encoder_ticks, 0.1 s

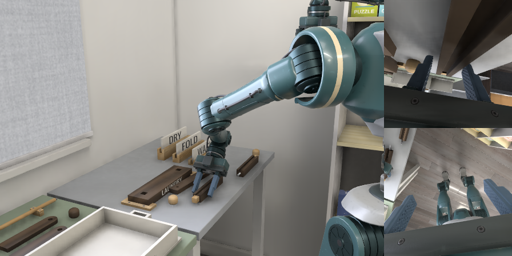R joints 121 12 -93 84 -60 97 -107, 416 2 457, 0 0 -100, 0 -100 0, 110. L joints 56 35 -86 57 63 -106 -15, 404 394 22, -54 47 -70, -66 -75 0, 48. Torso joints 485. Base. Camera -721 673 560, 94 -21 -26, -22 -98 -2
3427,2190,994,3007,1365,3151,831,110,2687,2448,1065,2702,2761,840,1883,48,485,0,0,2048

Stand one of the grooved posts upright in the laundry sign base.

3427,2190,994,3007,1365,3151,831,110,2685,2448,1065,2701,2759,844,1883,48,485,0,0,2048
